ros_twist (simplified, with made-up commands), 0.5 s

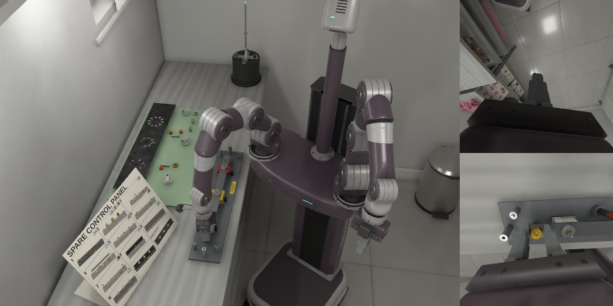R 398 -207 887, -1 0 -100, -80 -60 1, 32. L 289 331 1143, 21 0 -98, 0 100 0, 0. Base. Camera 1127 557 2309, -55 -47 -69, -63 78 -3

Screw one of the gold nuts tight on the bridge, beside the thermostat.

right_twist: {linear: {x: 0.000, y: 0.000, z: 0.000}, angular: {x: 0.01, y: 0.00, z: 0.83}}
right_gripper: {position: 0.017}
left_twist: {linear: {x: 0.000, y: 0.000, z: 0.000}, angular: {x: 0.00, y: 0.00, z: 0.00}}
left_gripper: {position: 0.000}
cmd_vel: {linear: {x: 0.000, y: 0.000}, angular: {z: 0.000}}
